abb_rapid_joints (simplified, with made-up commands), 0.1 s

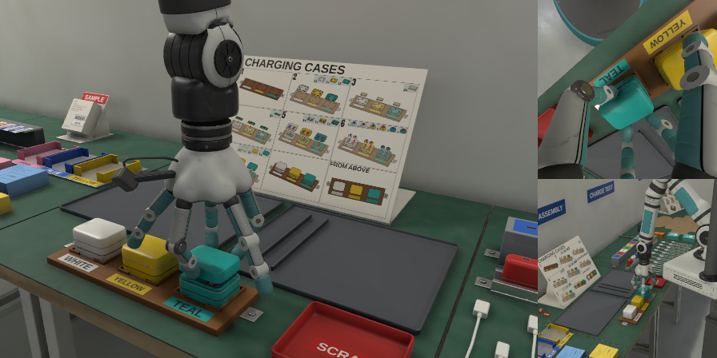R joints -12 36 133 -1 10 -9, 404 71 66, 0 0 -100, 93 37 0, 56, tips 0 -35 147, 102 -33 138, 21 30 146, -21 29 147, -102 -33 138. Torso joints 781. Base. Camera 136 -395 370, 57 74 -35, 79 -61 2
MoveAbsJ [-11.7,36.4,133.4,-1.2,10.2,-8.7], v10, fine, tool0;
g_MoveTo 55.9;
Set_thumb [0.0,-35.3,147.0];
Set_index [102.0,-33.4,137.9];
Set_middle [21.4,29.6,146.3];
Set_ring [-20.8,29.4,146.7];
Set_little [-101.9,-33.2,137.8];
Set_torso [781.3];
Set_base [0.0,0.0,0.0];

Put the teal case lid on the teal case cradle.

MoveAbsJ [-11.7,37.9,133.0,-1.3,9.1,-8.6], v60, fine, tool0;
g_MoveTo 41.2;
Set_thumb [0.0,-31.5,145.7];
Set_index [102.5,-33.5,137.7];
Set_middle [20.1,27.3,145.6];
Set_ring [-19.0,25.8,145.7];
Set_little [-102.2,-33.2,137.6];
Set_base [0.1,0.1,0.0];
